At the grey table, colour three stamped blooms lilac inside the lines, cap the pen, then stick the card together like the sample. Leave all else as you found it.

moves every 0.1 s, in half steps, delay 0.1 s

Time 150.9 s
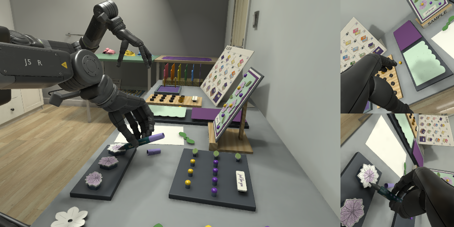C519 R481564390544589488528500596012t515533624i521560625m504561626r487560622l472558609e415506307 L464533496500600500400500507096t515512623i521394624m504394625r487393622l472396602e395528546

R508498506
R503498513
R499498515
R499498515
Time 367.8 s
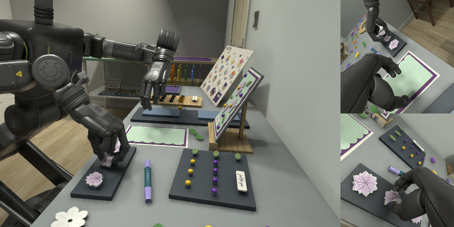C519 R465571380501600500599499489019t515532623i523567625m506565624r490543556l478542551e366526356 L485557446500600500534500594049t515485625i524421625m506421626r490460566l478461559e482529541

R496494503t499503499
R496492503
R496488503
R496486503t500505499i499491498m500494499
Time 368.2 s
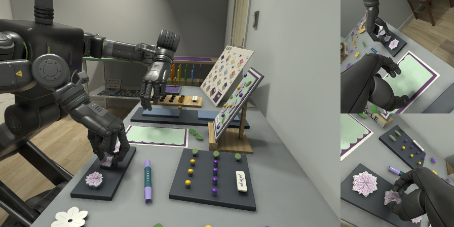C519 R464570380500600500599500489019t515532623i523566625m506565624r490543556l478542551e365526356 L486557446500600500534500594049t515485625i524421625m506421626r490460566l478461559e482529541

R498484504
R498482504t500504499i500494499m500496499
Rt499502500i500498500m500498499r500499501l501499501
Rt500504499i500497500m500497499r500499502l501499502
